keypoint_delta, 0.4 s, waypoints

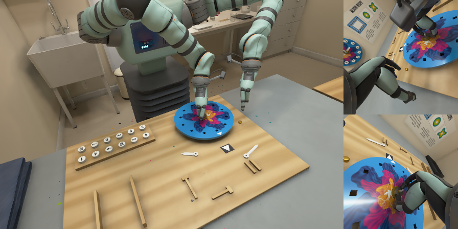R 69 440 526, 0 100 0, -25 0 -97, 9, tips 12 24 91, 15 53 92, 6 38 53. L 224 411 561, 0 100 0, 28 0 96, 48, tips 13 2 103, 12 -80 105, 5 -37 62. Base. Camera 480, -7 62 78, 99 10 0

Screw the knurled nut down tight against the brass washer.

R503501500498499504500499494t500498500i500501500m500500501 L501500500498500496500500505t500500500i500500500m500500500
